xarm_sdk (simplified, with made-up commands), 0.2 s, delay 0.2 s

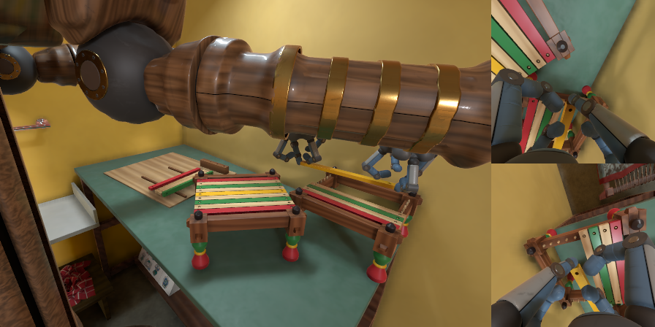R 632 -614 220, 16 -3 -99, -24 97 -7, 15, tips 0 0 179, 34 0 132, 0 34 132, -34 0 132. L 665 -309 219, 25 -2 -97, 56 82 13, 15, tips 0 0 179, 34 0 132, 0 -34 132, -34 0 132. Base. Camera -127 -552 517, 80 47 -37, 52 -85 3
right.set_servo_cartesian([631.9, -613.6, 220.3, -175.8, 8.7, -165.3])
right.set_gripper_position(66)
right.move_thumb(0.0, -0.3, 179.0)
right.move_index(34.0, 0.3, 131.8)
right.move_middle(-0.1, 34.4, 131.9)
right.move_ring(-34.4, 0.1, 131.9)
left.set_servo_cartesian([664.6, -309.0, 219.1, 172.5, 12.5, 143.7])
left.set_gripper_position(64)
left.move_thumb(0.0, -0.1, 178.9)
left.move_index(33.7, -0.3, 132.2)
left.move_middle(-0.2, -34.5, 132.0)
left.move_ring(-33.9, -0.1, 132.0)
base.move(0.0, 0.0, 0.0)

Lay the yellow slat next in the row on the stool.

right.set_servo_cartesian([622.3, -653.3, 187.6, -176.0, 8.7, -171.1])
right.set_gripper_position(2)
right.move_thumb(0.0, 12.8, 170.0)
right.move_index(34.1, 0.3, 131.8)
right.move_middle(-0.1, 34.2, 131.8)
right.move_ring(-34.5, 0.1, 131.8)
left.set_servo_cartesian([683.4, -361.3, 187.4, 172.8, 13.4, 137.7])
left.set_gripper_position(0)
left.move_thumb(0.0, -11.4, 171.7)
left.move_index(34.0, -0.4, 132.7)
left.move_middle(-0.1, -34.7, 131.8)
left.move_ring(-34.0, -0.2, 131.9)
base.move(0.0, -0.1, 0.0)
